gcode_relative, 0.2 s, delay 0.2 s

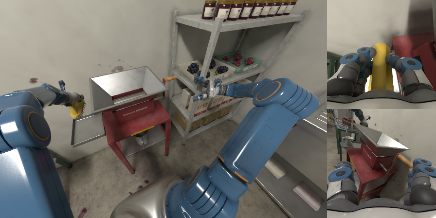R 432 -449 985, 62 78 -7, 76 -58 31, 115, tips 0 -72 116, 15 70 117, -15 70 117. L 732 211 931, 72 -6 -69, -8 -100 -1, 14, tips 0 18 114, 16 -19 117, -17 -18 118. Camera 52 -37 1360, 62 -32 -72, -46 -89 0

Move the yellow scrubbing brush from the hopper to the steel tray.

T2 G91 G1 X-2.1 Y8.3 Z-33.3 A-0.1 B-0.1 C1.8 S0.5
